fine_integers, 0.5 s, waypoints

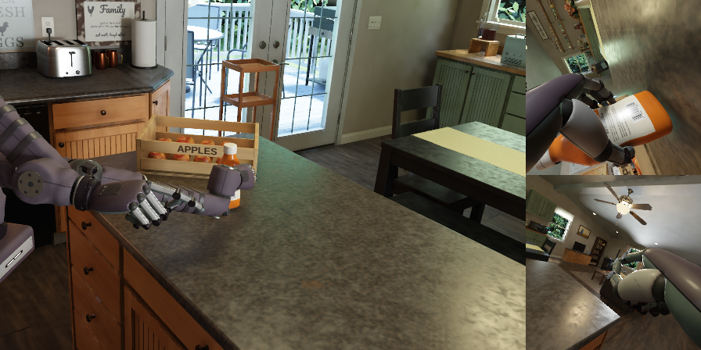R 649 -117 265, 68 18 -71, 73 -16 66, 0, tips 35 88 105, 29 118 140, 5 32 67, -9 30 61, -22 31 56. L 661 517 87, -51 75 -43, -83 -56 2, 69, tips 16 0 140, 21 -84 140, 4 -84 140, -12 -84 136, -27 -85 121. Camera 887 -997 766, -7 92 -39, 99 12 9
64866,-11692,26545,19358,17576,9555,0,3478,8834,10510,2918,11763,14038,512,3152,6704,-884,2956,6120,-2157,3053,5624,66147,51670,8711,-20294,10955,12980,6916,1613,8,13985,2117,-8418,14035,446,-8396,14037,-1230,-8403,13607,-2684,-8544,12050

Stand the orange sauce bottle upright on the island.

64863,-11711,26558,19355,17576,9552,0,3486,8814,10499,2991,11711,14057,507,3156,6695,-874,2990,6129,-2137,3022,5610,66087,51559,7536,-20281,11031,13071,6069,1610,105,13985,2110,-8322,14034,441,-8297,14036,-1231,-8402,13706,-2684,-8641,12050
